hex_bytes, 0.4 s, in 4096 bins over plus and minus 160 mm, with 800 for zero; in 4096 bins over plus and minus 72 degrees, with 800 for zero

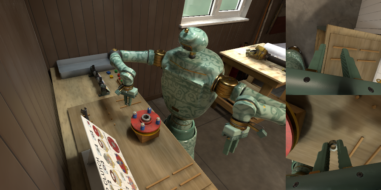R -59 694 812, 0 100 -1, -91 0 42, 16. L 405 612 427, -10 94 -33, -88 -24 -42, 32. Base. Camera 832, 3 61 79, 100 -5 0

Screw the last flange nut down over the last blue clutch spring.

84136964C80A7FD36DEFA800800800800800800B5D800800800
